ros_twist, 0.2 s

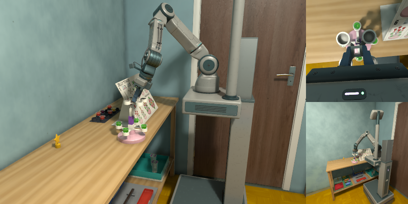R 387 343 222, 42 0 -91, 0 -100 0, 25. Base. Camera -35 1408 525, 28 -92 -27, -96 -29 0

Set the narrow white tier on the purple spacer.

twist: {linear: {x: 0.107, y: -0.007, z: -0.056}, angular: {x: 0.00, y: 0.00, z: 0.00}}
gripper: {position: 0.000}
cmd_vel: {linear: {x: 0.000, y: 0.000}, angular: {z: 0.00}}
